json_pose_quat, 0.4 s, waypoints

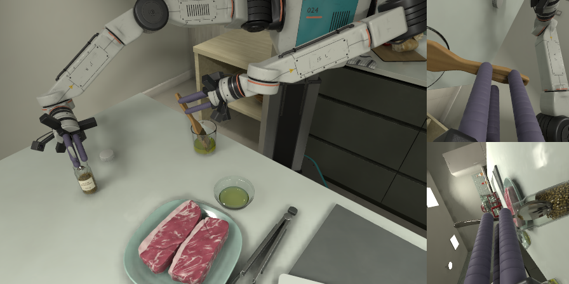R 580 -777 123, 87 46 -21, 7 -52 -85, 12. L 407 -499 166, -28 -86 -44, 36 -52 78, 27. Camera 1144 -453 620, -77 3 -63, 6 100 -2
{"right": {"position": [0.580, -0.777, 0.123], "rotation": [0.437, -0.746, 0.216, -0.453], "gripper": 0.012}, "left": {"position": [0.407, -0.499, 0.166], "rotation": [0.484, 0.843, 0.091, -0.216], "gripper": 0.027}}

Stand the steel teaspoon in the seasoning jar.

{"right": {"rotation": [0.433, -0.747, 0.220, -0.453], "gripper": 0.022}, "left": {"position": [0.407, -0.500, 0.165], "rotation": [0.483, 0.843, 0.091, -0.217], "gripper": 0.042}}
